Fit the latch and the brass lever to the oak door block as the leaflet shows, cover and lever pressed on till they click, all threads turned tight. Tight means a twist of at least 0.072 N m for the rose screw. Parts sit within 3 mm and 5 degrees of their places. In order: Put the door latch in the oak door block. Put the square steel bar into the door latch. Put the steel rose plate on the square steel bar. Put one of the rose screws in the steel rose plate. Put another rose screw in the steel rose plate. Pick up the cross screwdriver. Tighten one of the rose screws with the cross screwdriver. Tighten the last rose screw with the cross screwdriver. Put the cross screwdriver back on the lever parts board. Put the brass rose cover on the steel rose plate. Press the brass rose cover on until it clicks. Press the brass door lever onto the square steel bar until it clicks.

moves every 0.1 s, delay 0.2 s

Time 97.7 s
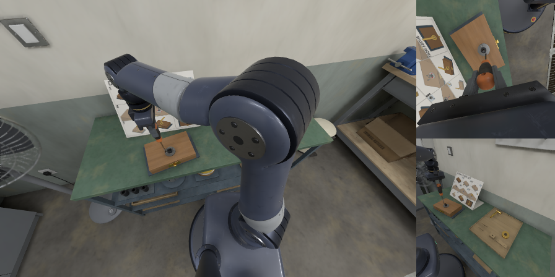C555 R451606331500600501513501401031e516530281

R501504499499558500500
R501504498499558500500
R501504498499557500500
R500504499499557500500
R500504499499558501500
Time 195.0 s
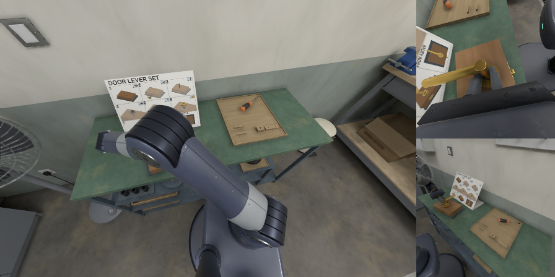C555 R456640334569567529540499408021e479554289

R501499500
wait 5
R501501500
R501504500
R501507500
R501509500
R501510500
R501511500
hold
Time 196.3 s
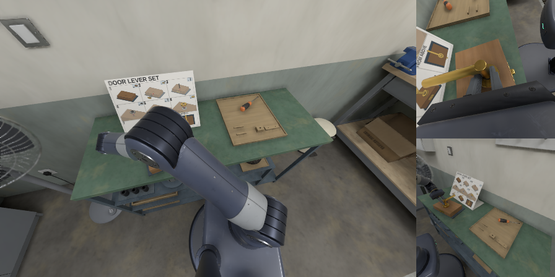C555 R456641334569566530539500408021e478554289

hold
R501505500
R501502501
R501501501
hold
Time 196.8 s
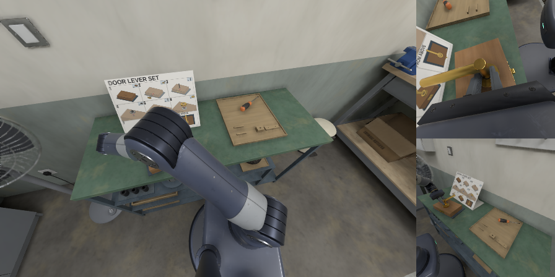C555 R456642334569566530539500408021e478555289

hold
R501499501
R501497501
hold
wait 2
R501498501
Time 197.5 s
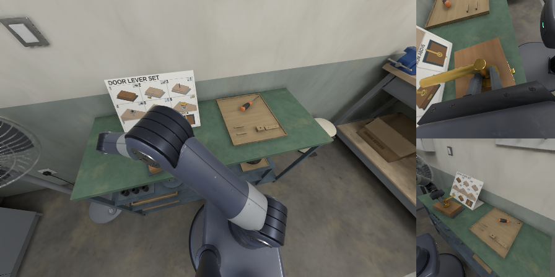C555 R456642334569567529539500408020e479554289

R501500501500500500514
hold
R501500500
hold
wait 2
R497495498
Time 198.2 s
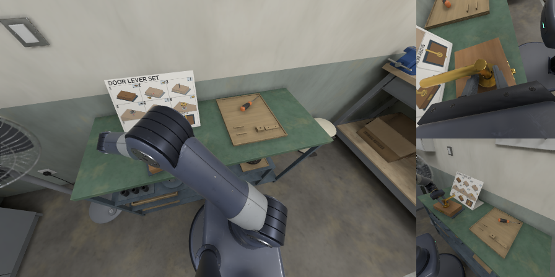C555 R456642334569567529539500408034e479554289

R492490496
R487486494
R484484493500500500540
R483481491500500500540
R485478489500500500540
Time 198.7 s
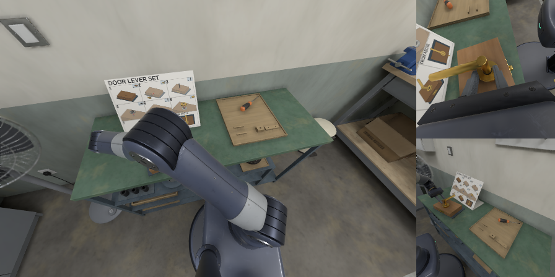C555 R451637332569567529539500408034e478554288

R497470484500500500540
R513463480500501499540
R527463479500501499540
R533469480500500500539
R532476483
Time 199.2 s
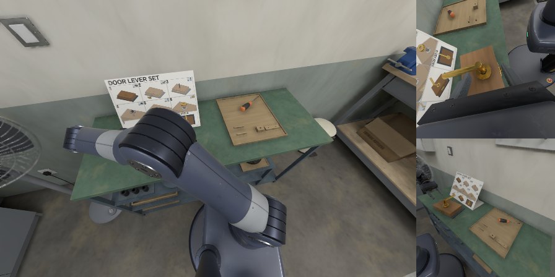C555 R450622324569566529539499408075e481550283

R527481487
R519487491500500500500
R513492495
R507496497
R504498499
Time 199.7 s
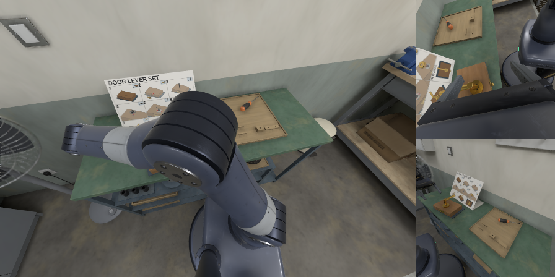C555 R464611317568567530540500408110e496537276

hold
R501499500
hold
hold
hold
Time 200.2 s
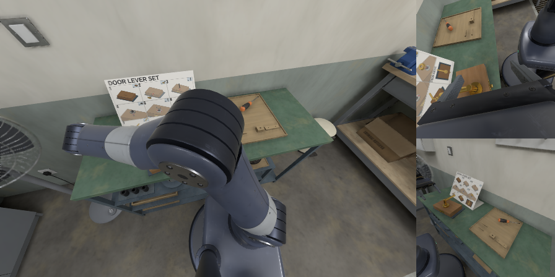C555 R465610316569566529539500408110e498536275

hold
hold
hold
hold
hold
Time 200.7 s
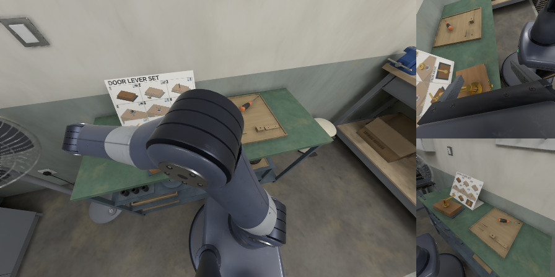C555 R465610316569566529539500408110e498536275

done
